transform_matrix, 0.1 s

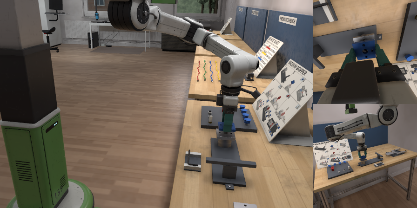R 685 47 96, 0 0 -100, -2 100 0, 59. Base. Camera 583 -906 528, -16 92 -36, 98 18 2
matrix: -1.000 -0.018 -0.001 0.685 -0.018 1.000 0.001 0.047 0.000 0.001 -1.000 0.096; gripper: 0.059
base: 0.000 0.000 0.000

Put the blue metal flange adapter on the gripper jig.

matrix: -1.000 -0.019 -0.001 0.685 -0.019 1.000 0.001 0.048 0.001 0.001 -1.000 0.093; gripper: 0.050
